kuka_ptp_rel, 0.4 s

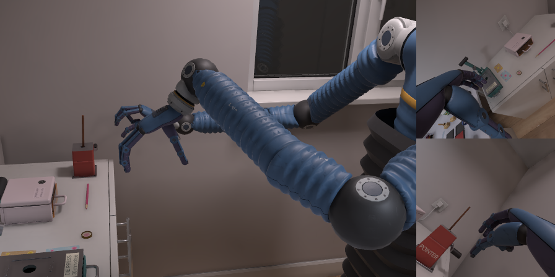R joints 12 45 -9 82 46 11 -1, 842 -626 936, 90 0 -44, 44 0 90, 37, tips 15 15 145, 24 68 142, 6 68 142, -9 32 70. L joints 74 24 -72 99 42 -90 67, 775 -25 1083, 0 0 -100, -100 0 0, 116, tips 15 27 139, 23 -111 142, 6 -111 142, -11 -111 137. Torso joints 483. Camera 872 990 1579, -20 -90 -39, -98 20 3

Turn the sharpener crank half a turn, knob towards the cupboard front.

R: PTP_REL {A1 0.28, A2 0.06, A3 -0.40, A4 -0.35, A5 -0.08, A6 0.27, A7 0.20}
R: GRIP(37.8)
L: PTP_REL {A1 -0.01, A2 0.07, A3 0.02, A4 0.08, A5 -0.01, A6 -0.03, A7 0.03}
